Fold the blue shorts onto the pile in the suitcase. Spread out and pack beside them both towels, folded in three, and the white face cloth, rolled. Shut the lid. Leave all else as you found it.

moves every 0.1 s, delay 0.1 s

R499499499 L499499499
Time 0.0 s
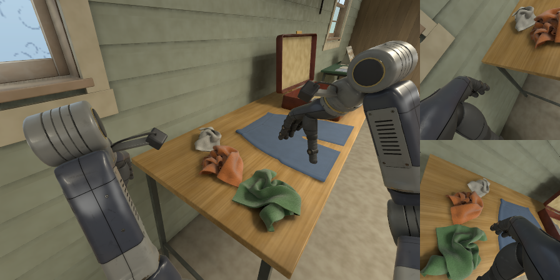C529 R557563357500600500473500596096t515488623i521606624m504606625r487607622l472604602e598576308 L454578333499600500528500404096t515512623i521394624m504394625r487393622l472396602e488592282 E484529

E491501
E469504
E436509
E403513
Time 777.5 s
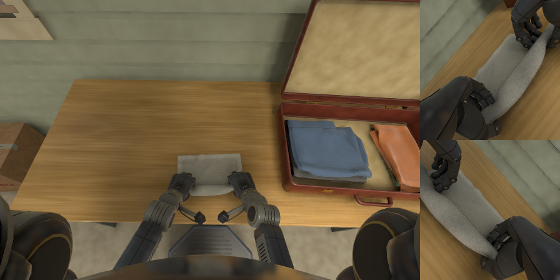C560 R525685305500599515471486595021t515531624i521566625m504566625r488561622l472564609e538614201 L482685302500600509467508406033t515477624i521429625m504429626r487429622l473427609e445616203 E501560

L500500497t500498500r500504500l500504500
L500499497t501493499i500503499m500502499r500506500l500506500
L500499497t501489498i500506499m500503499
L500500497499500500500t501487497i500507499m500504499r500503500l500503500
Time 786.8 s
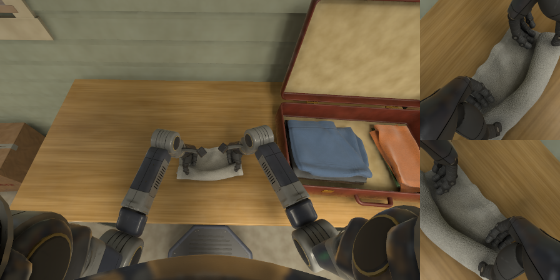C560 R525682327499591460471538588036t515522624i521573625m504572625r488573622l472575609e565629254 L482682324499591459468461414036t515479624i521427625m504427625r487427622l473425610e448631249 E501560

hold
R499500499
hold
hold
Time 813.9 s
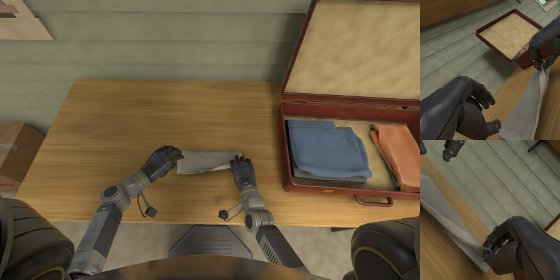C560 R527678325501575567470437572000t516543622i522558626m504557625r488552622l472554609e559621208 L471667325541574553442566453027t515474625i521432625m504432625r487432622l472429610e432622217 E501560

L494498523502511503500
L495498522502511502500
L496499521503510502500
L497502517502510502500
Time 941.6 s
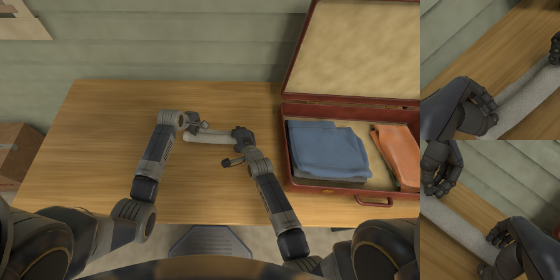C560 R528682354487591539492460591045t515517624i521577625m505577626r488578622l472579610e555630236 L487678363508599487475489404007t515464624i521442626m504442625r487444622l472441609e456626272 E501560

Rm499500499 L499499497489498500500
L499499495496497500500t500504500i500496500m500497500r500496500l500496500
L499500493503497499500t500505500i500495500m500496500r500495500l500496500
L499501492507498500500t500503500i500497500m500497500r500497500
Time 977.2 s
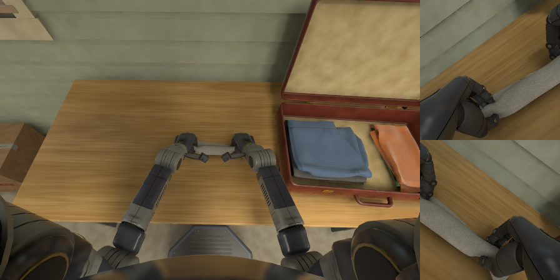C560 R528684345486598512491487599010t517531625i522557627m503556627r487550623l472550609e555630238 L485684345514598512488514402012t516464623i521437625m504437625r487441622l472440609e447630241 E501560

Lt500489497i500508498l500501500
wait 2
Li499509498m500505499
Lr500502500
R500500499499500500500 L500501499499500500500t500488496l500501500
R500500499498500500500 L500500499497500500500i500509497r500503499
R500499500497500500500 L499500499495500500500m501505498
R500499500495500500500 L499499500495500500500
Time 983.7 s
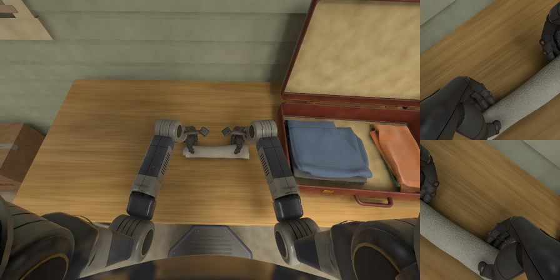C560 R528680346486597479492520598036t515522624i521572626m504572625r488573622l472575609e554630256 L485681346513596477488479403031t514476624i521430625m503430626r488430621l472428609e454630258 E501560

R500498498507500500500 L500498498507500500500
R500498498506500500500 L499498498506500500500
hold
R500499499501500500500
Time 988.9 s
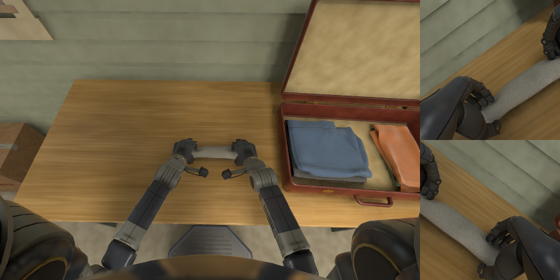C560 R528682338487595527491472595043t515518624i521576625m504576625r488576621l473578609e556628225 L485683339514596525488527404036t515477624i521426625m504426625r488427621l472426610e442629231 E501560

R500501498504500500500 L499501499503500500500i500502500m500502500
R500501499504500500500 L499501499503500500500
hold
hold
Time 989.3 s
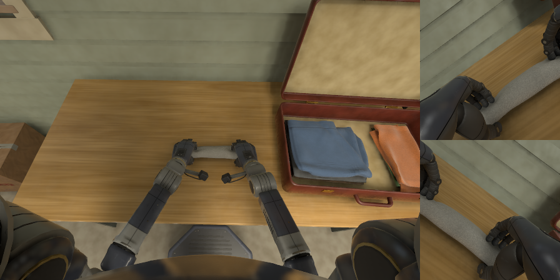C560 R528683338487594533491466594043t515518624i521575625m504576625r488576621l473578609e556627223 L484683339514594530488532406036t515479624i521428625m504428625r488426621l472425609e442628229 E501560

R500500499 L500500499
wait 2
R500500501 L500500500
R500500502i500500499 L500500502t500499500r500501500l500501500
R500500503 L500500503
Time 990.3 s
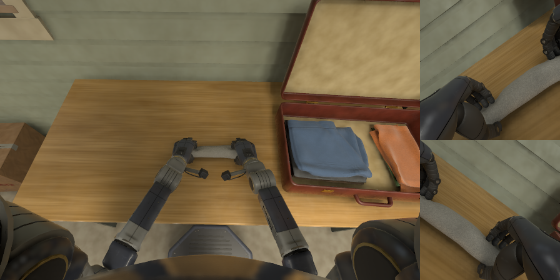C560 R528683340487594532491467594043t515518624i521576625m504576625r488576621l473578609e556628225 L484684341514594530488531406035t515478624i521428625m504429625r488428621l472427609e442629231 E501560

R500500506497500500500 L500500506498500500500
R500500506495500500500 L500500506496500500500
R500501507494500500500t500501500r500498500l500498500 L501500506495500500500
R500501506495500500500i500499500m500499500r500499500l500499500 L501500505494500500500m499499500
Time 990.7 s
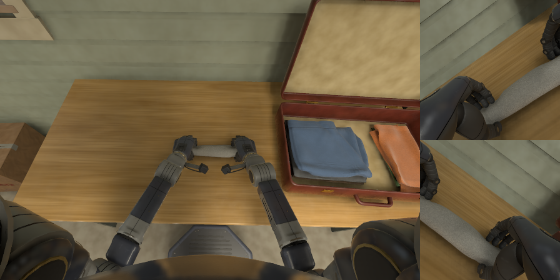C560 R528683343487596526491473596043t515518624i521576625m504576625r488576621l473578609e556629229 L485684344514596525488527405035t515478624i521428625m504429625r488428621l472426609e444629234 E501560

R500500505495500501500t500502500i500497500m500497500r500498500l500498500 L500501505495500500500r500503500l500502500
R500500504496500501500t500505500i500498500m500499500r500496500l500496500 L500501504496500500500t501494499i500503500m500502500r500506500l500506500
R500500503497500500500t501510498i500495499m500498499r500495500l500495500 L500500503496500500500t501489498i500505499m501503499
R500500502498500499500t501515497i500493499m500496499l500496500 L500500501497500500500t501485497i500507499m501504499
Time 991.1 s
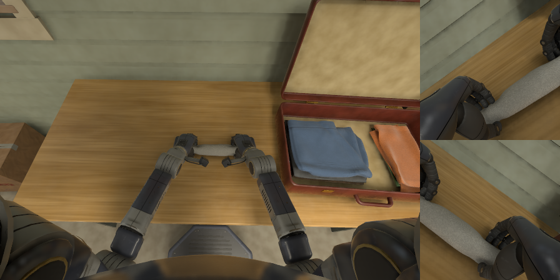C560 R528684345486597519491480598038t515521624i521574625m504574625r488572621l472575609e555630234 L485684346514597518488520403032t515476624i521430625m504429625r488432621l472430610e445630238 E501560

R500500501498500500500t501513497i500493499r500497500l500497500 L500501501498500500500i500506498m500504499r500503500l500502500
R500500501498500500500m500496500r500497500l500497500 L499501500498500500500t500492498i500506499l500502500
Rt500506499i500495500m500497500r500497500l500497500 L499500500498500500500t500494499i500506499m500504500r500503500l500503500
Rm500497500r500497500l500497500
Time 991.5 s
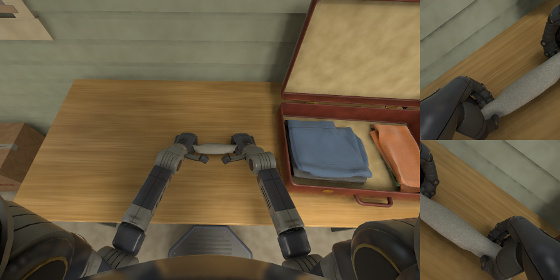C560 R528684346486598516491483598022t516532622i521569624m504570625r488568621l472570609e555630236 L485684346514598515488516402018t516466622i521433625m504432624r488434622l472433610e446630240 E501560

R500499499t500506499i500495499m500496500r500497500l500497500 Lt500494499i499506499m500504500r500503500l500502500
Rt500507499i500494499r500497500l500497500 Lt500493498i499507499m500504499r500504500l500502500
R500499499t500508498m500496499r500497500
Ri500494499m500496499r500497500l500498500 Lt500493498m500504499r500504500l500502500
Rt500508498i499493499m500496499r500497500l500498500 Li500507498
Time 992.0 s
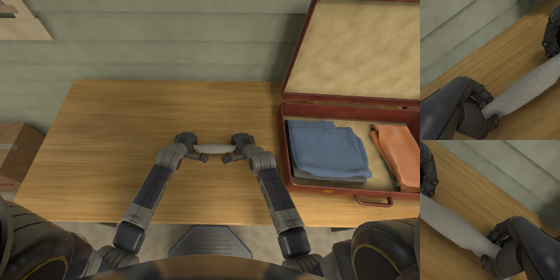C560 R528684346486598516491483598019t517533623i521567625m504568625r488565622l472566609e555630237 L485684346514598514488516402016t516465622i521435625m504435625r488437622l472436610e447630241 E501560

Rm500496499r500497500 Lt500492498
Rt500509497 Lm500504499
Rt500510497i500493498m500496499r500497500l500498500 Li500507498l500501500
Rm500496499 Lr500503499
hold
Ri500493498
Rm500496499 Li500508498
hold
Lt500491498m500504499
Rr500498499
Ll501501500
Lr500503499
hold
Li499508498m500505498
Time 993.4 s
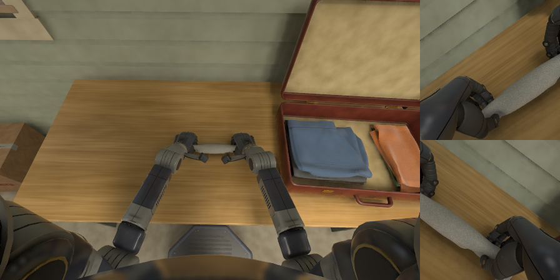C560 R528684346486598516491483598017t517533623i521565625m504565625r487562622l472563609e555630237 L485684346514598514488516402014t517465623i521436625m504436625r487439622l473439609e447630241 E501560

hold
Lr501503499
L499501498t500490497e504500498
Ll500501500e505500498
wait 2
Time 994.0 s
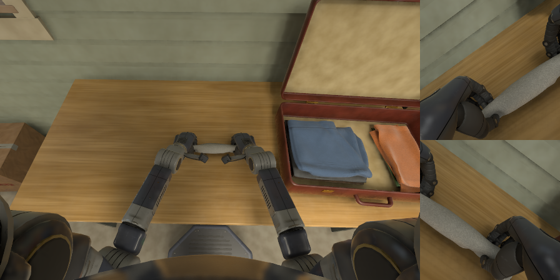C560 R528684346486598516491483598017t517533623i521565625m504565625r487562622l472563609e555630237 L485684346514598514488516402014t517465623i521436625m504436625r488439622l473440609e448630240 E501560

L499501499
hold
Le505500499
hold
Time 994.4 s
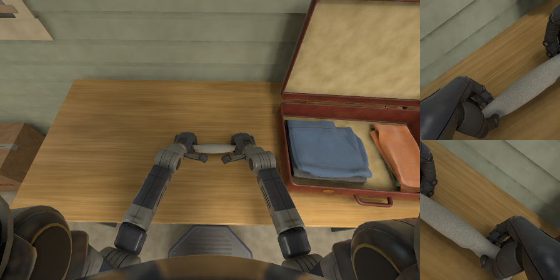C560 R528684346486598516491483598017t517533623i521565625m504565625r487562622l472563609e555630237 L485684346514598514487516402014t517465623i521436625m504436625r488439622l473440609e448630240 E501560

R500497499498500500500 L499498499499499500500
R500494499497500500500 L499496499497500500500
R499492500497500500500 L500493500496500500500
R499491500496501500500t500511497 L499491500496500500500i500508498r500503500
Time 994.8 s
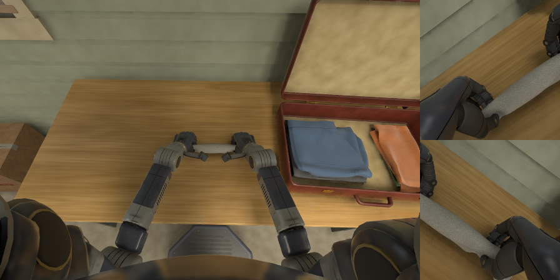C560 R528682346486598512491486599017t517533623i521565625m504565625r487562622l472563609e555630238 L485682346514598510488512401013t517465623i521436625m504437625r488440622l473440609e448630241 E501560

R499489499495501500500 L499489500496500500500
R498488499495500500500 L499488500495501500500i500508498
R498488499495500500500r500498500l500499500 L499488499495501500500
R498488498494501500500m500496499 L498487499495501500500
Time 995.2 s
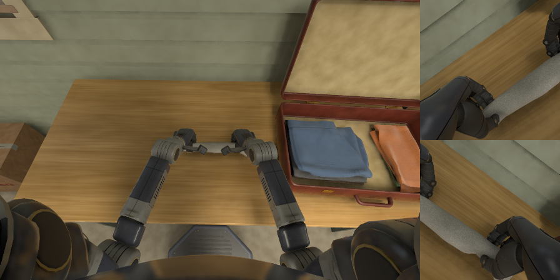C560 R527678346486599506492493599017t517533623i521565625m504565625r487562622l472563609e555631240 L484678346514599504487506401013t516465623i521437625m504437625r487441622l473440609e447631244 E501560

R497486498494501500500 L497486499494501500500
R496485497494501501500i500493499 L497484500494502500500e488499517
R495484497495502501500 L496484500494502500500e487498517
R493483496495503500500 L493484500495503501500i500508498
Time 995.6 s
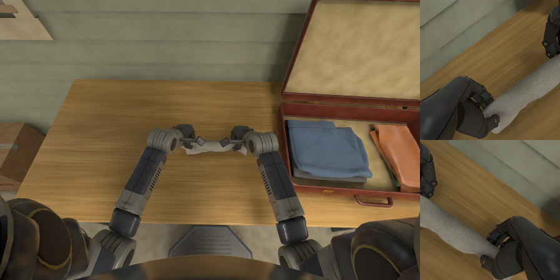C560 R526672344486599497494502600016t516533623i521564625m504564625r487561622l472562609e555631244 L483672346514599495485497401013t517466623i521437625m504438625r488442622l473440609e443630249 E501560

R489482494495505500500t500512497i500493498m500496499r500498500l500499500 L490482501495505501500
R484481492494507500500 L485480503494507500500
R478480489494510501500i499493498 L480478505495510500500t500489497m500504500l500501500
R473479487495512501500t500513496i499492498m500496499r500497499l501499500 L475478506495512501500
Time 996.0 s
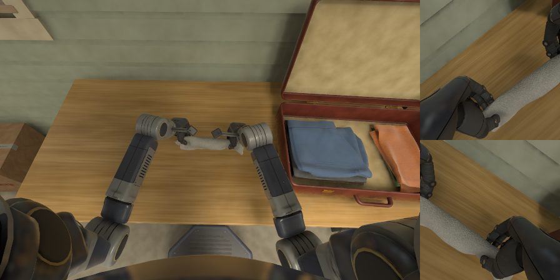C560 R519663341484598490506511599016t516533624i521563625m504564625r487560622l472561609e554631249 L476663347512598485474489404013t517466624i521438625m504438625r488442622l473440609e437629259 E501560

R469479486495513501500m500495499 L473479507495514501500t499488496r500502499
R466480485496514501500 L472481507496515501500t499487496i499508498m501504499l500501500
R465484485497515501500t501513496l500499500 L473483506497515501500
R466486485498515501500 L474485505498514500500r500502500
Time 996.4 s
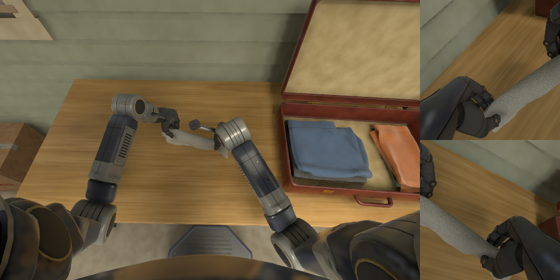C560 R504655335480597489526516595014t516533624i520562625m504562625r487559622l473560609e552630256 L464655350506597477454482413012t518466624i521438625m504440625r487443621l473442609e429625269 E501560

R467488485499514500500i500493498 L475488505499514500500t498487496l500501500e481488516
R468490486499513500500t501514496 L477490504500513500500i500508498e482488514
R468492487499512500500 L478491503500513500500t498487496
R469493487500512500500m500496498r500498500 L479492503500512500500m500504499r500501500
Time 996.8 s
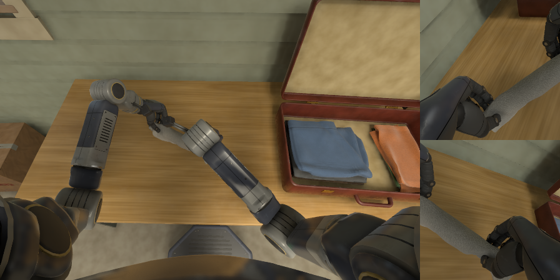C560 R492651330478597491543517589013t515534624i521562625m504562625r487559622l473559609e547628262 L454651352502597476440482422012t519466624i521438626m504440625r487444622l473443609e423621273 E501560

R469493487500512500500i500492498r500497500l500499500 L480493503500512500500i500509497
R470493487500512500500 L481493502500512500500t497486495l500501500
R471494488500512501500 L482494501500511500500r500501500
R471495489500511501500m500495499r501498499 L483495501500511500500
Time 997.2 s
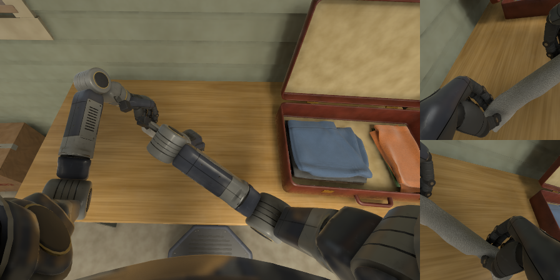C560 R478648325477597496558517579013t515534624i521562625m504562625r487558623l472558609e538625268 L445649353497597476426482435011t520465624i521439626m504441625r487444622l473443609e418617278 E501560

R473496490499510500500 L484496501500510501500
R475497490499509500500 L485496501500510501500
R476497491500509500500t502515495 L487497500500509500500
R478498492500508501500r500497499l500499500 L488497500500508500500
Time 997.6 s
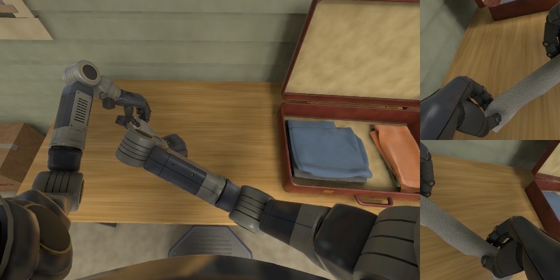C560 R464647320477597499571517568013t514534624i521561625m504562626r488558622l472558609e525619272 L437647354493597477417482448011t520465624i521439626m504441625r487445622l473444609e414612282 E501560

R481498493500507501500 L490498500500507500500
R483499493500506500500 L491499499500507500500
R490499495500504500500 L495499499t496487496
R497499498
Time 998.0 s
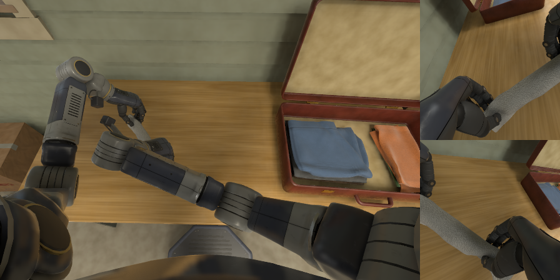C560 R457647318476597501576518562013t514534624i521561625m504562626r487558622l472557609e518615273 L433647355491597478412482456010t520465624i521439626m504441625r487445622l473444609e413610283 E501560

hold
hold
hold
hold
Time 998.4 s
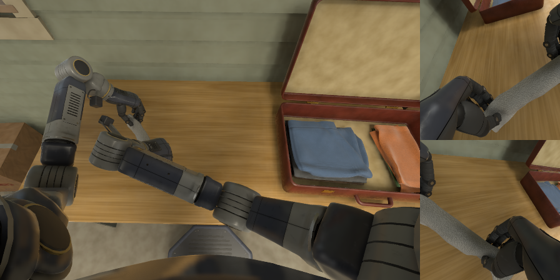C560 R457647318476597501577518562013t514534624i521561625m504562626r487558622l472557609e517614273 L433647355491597478412482456010t520465624i521438626m504441625r487445622l473444609e412610284 E501560

hold
R502499499 L502499498
hold
hold
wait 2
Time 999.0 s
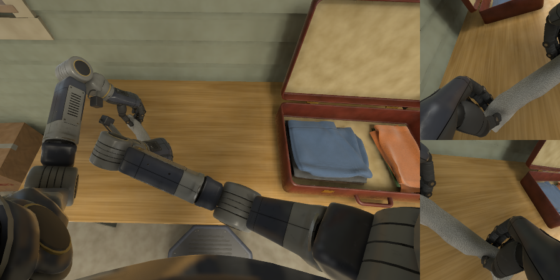C560 R457647318476597501577518562013t514534624i521561625m504562626r487558622l472557609e518615273 L433647355491597477412482456010t520465624i521438626m504441625r487445622l473444609e412610283 E501560

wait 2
B500495497
B500486491
L503499499500501501500 B500475485
L506498499 B501464478
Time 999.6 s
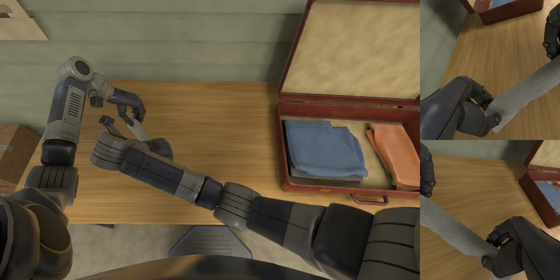C560 R458647319477597501577517562013t514534624i521561625m504562626r487558622l472557609e521615273 L435647355492597477412482456010t520465624i521438626m504441625r487445622l473444609e415610284 E501560

B501453472
B500445467
B499440464
B499437461
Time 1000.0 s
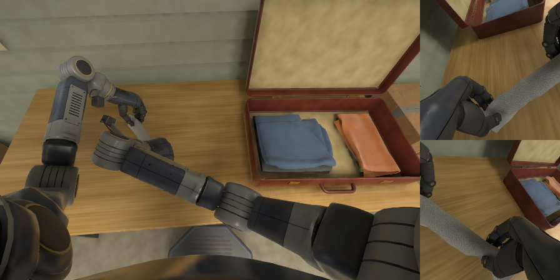C560 R458647318476597501577518562013t514534624i521561625m504562626r487558622l472557609e515615272 L434647354491597477412481456010t521465624i521438626m504441625r487445622l473444609e409610282 E501560

B500436460
B500437461
B500440463
B500444466
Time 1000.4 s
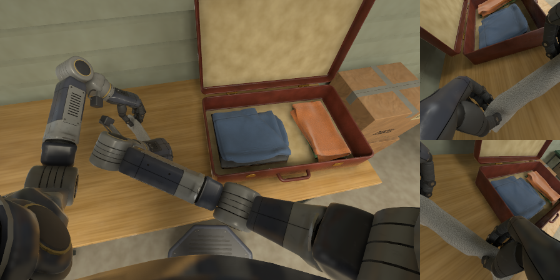C560 R457647318476597501577518562013t513534624i521561625m504562626r487558622l472557609e513615273 L433647354491597477412481456010t521465624i521438626m504441625r487445622l473444609e408610282 E501560

B500451470
B500460475
Lt496488496 B500470481
B500481488
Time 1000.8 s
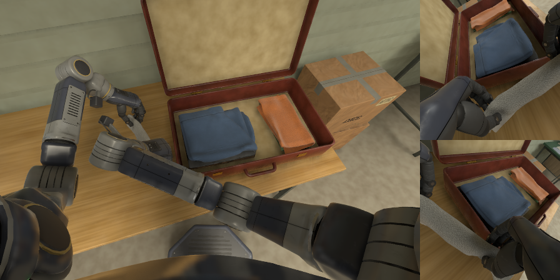C560 R456646318476597501576518562013t513534624i521561625m504562626r487558622l472557609e514614273 L432647354490597477412481456010t521465624i521438626m504441625r487445622l473444609e408610283 E501560

L497500499500500499500 B501492495
R497500499500501499500 B504494496
B509487490
B516476481
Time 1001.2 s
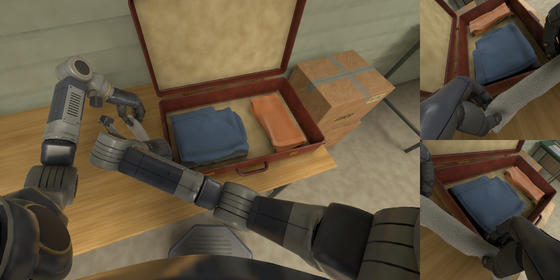C560 R457647319477597502577517561013t513534624i521561625m504562626r487558622l472557609e518614273 L433647355491597478412482456010t521465624i521438626m504441625r487445622l473444609e413610284 E501560

R508499502 B522466474
B527457468
B530451463
B533448460
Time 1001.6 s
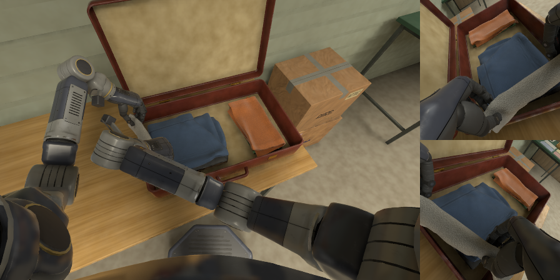C560 R458646319476597501577518561013t513534624i521561625m504562626r487558622l472557609e515615271 L434647355491597477412482456010t521465624i521439626m504441625r487445622l473444609e410610281 E501560

B534446458
B533446458
B532449460
B530453463
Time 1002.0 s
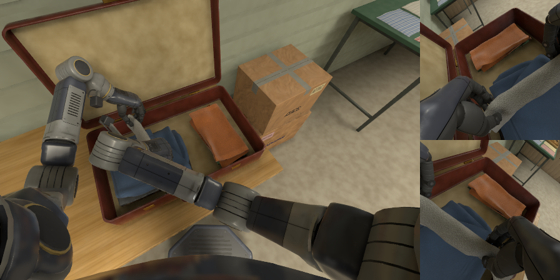C560 R457647318477597501577518561013t513534624i521561625m504562626r487558622l472557609e514614271 L433647354491597477412482456010t521465624i521439626m504441625r487445622l473444609e409610280 E501560

B526458468
B521466474
B516476481
B510486488
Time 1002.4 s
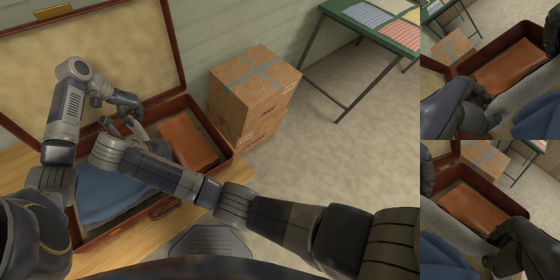C560 R456646318476597501577518561013t513534624i521561625m504562626r487558622l472557609e514614271 L432647354491597477412481456010t521465624i521439626m504441625r487445622l473444609e409610281 E501560

hold
L497500498
hold
hold
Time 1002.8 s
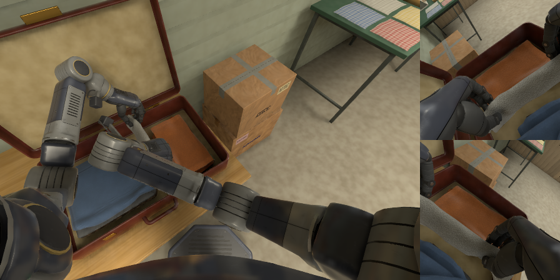C560 R457646318477597502577517561013t513534624i521561625m504562626r487558622l472557609e518614273 L433647354491597477412482456010t521465624i521439626m504441625r487445622l473444609e413610283 E501560

hold
hold
hold
hold
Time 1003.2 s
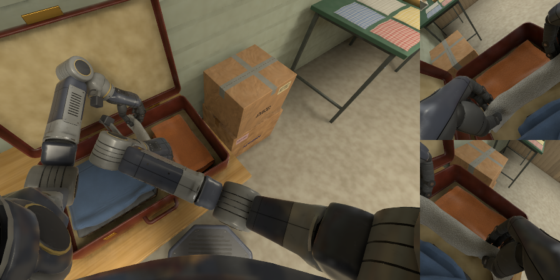C560 R457647319476597501577518561013t513534624i521561625m504562626r487558622l472557609e517614273 L433647355491597477412481456010t521465624i521439626m504441625r487445622l473444609e412610283 E501560

hold
hold
hold
hold
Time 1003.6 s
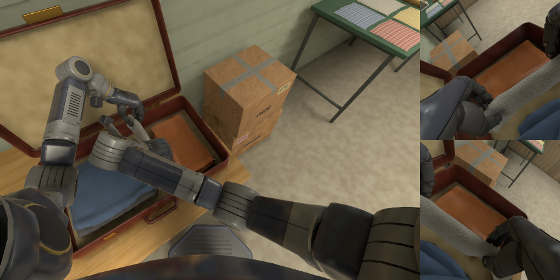C560 R457646318477597501577518561013t513534624i521561625m504562626r487558622l472557609e518614273 L433647355491597477412482456010t521465624i521439626m504441625r487445622l473444609e413610284 E501560

R502500499
R502502499501500499500 L502502499501500499500
R502504499 L502504499
R502505499501500499500 L502504500501500499500
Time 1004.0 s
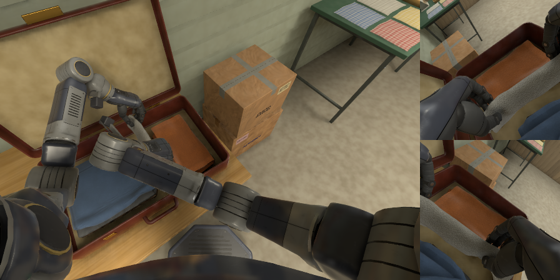C560 R457648319477597502577517562013t513534624i521561625m504562626r487558622l472557609e518615272 L433648355492597478412483456010t521465624i521439626m504441625r487445622l473444609e413610283 E501560

R503505499501500498500 L502504500501500499500
R503505499 L503504499501501498500
R503505499501501499500 L503504499
R502504499502501499500 L502504499502500499500
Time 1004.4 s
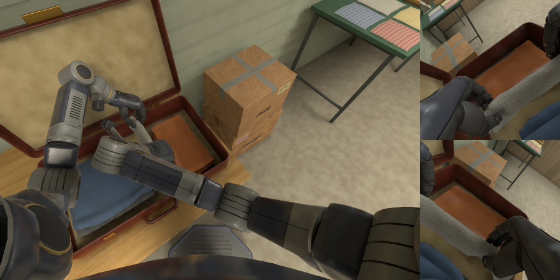C560 R458650319480598503578514561013t513534624i521561625m504562626r487558622l472557609e518615272 L434650355494598479411485456010t521465624i521438626m504441625r487445622l473444609e413611282 E501560

R502504499501500498500 L502505499502500499500
R502505499501500498500 L502504499501500498500
R502505499 L502504500501501498500
R503504499501501499500 L502505500
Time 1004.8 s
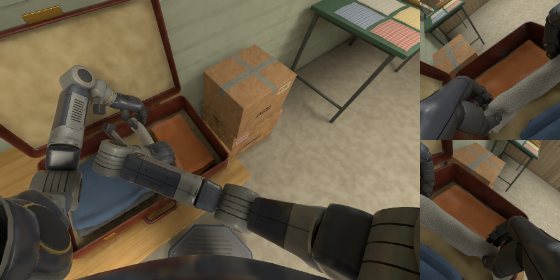C560 R458652319482598505578511562013t513534624i521562625m504562626r487558622l472557609e518615272 L435652355496598481411488456010t521465624i521438626m504441625r487445622l473444609e414612281 E501560

R503504499501501498500 L503505499501500499500t495488496
R502505499501500498500 L503504499501500498500
R501505499501500498500 L502504499
R501505499501501498500 L502504499501501498500
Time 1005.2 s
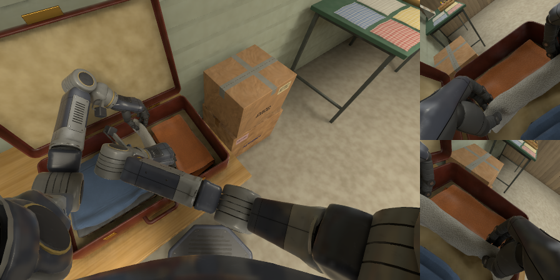C560 R459655319485599506578508561013t513534624i521562625m504562626r487558622l472557609e518615272 L435655355498598482411491456010t521464624i521438626m504441625r487445622l473444609e415613281 E501560

R502504499502501499500 L502505500502501498500
R502504499502500499500 L502505500
R502505499 L502504499501500499500t495488496
R502505499501500498500 L502504499501500499500
